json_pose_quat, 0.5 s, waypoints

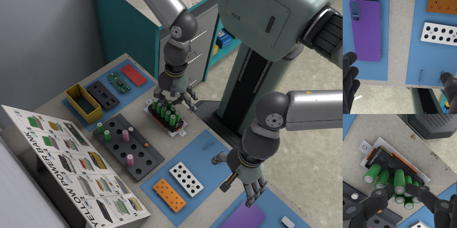R 414 -50 89, 6 1 -100, -70 71 -3, 13, tips 0 -16 145, 23 87 141, 0 14 146, -23 84 143. L 490 278 156, 0 0 -100, -1 -100 0, 123, tips 0 71 145, 23 -69 147, 0 -69 147, -23 -69 147. Base. Camera 853 336 968, -40 -34 -85, -72 69 6
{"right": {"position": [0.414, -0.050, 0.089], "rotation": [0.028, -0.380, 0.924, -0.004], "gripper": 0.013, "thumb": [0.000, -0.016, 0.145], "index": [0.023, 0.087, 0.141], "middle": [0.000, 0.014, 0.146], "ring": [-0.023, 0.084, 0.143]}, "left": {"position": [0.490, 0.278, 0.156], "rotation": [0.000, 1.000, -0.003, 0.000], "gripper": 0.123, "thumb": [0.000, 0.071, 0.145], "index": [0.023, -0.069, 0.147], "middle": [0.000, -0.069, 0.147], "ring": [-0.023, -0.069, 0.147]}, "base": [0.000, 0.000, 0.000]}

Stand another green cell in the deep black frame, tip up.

{"right": {"position": [0.419, -0.050, 0.087], "rotation": [-0.001, -0.380, 0.925, 0.005], "gripper": 0.015, "thumb": [0.000, -0.017, 0.145], "middle": [0.000, 0.015, 0.146], "ring": [-0.023, 0.085, 0.143]}, "left": {"gripper": 0.122}}
